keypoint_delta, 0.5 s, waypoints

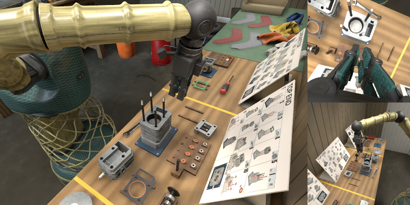R 63 387 486, -14 99 9, 51 0 86, 10. Base. Camera 655, -3 66 75, 100 4 0

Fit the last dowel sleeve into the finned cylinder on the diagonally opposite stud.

R416501486500499511502499499 B500500501
